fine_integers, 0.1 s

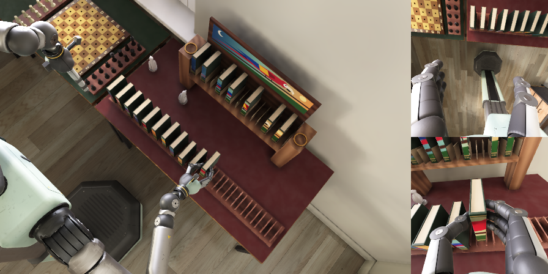R 569 -351 179, 91 0 -42, 0 -100 0, 19, tips 0 -20 144, 23 17 146, 0 17 146, -23 17 146. L 434 189 508, 0 0 -100, 0 -100 0, 126, tips 0 76 145, 23 -74 147, 0 -74 147, -23 -74 147. Base. Camera 301 -487 1552, 26 16 -95, 67 -74 6
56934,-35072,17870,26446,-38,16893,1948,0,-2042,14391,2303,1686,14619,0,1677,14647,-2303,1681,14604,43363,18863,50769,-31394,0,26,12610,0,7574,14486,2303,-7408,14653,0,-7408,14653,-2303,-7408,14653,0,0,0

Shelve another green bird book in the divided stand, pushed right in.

60808,-35497,21789,26326,-72,16971,452,0,335,13309,2303,422,14149,0,383,14133,-2303,486,14206,43402,18897,50749,-31401,0,29,12610,0,7576,14485,2303,-7410,14652,0,-7410,14652,-2303,-7410,14652,1,-3,0
